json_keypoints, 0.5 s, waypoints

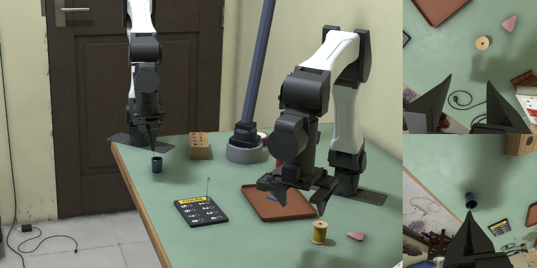R 209 -165 69, 17 23 -96, -50 86 12, 0. L 395 298 110, 2 2 -100, 3 100 2, 75. Camera 1442 607 668, -83 -43 -36, -47 88 3
{"right": {"points": [188.6, -191.9, 184.5, 213.8, -173.5, 68.2, 203.6, -156.0, 70.5]}, "left": {"points": [392.6, 295.3, 230.2, 396.0, 345.2, 111.2, 393.1, 250.2, 109.2]}}

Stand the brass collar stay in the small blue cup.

{"right": {"points": [188.6, -191.9, 174.5, 213.7, -173.4, 58.2, 203.7, -156.2, 60.5]}}
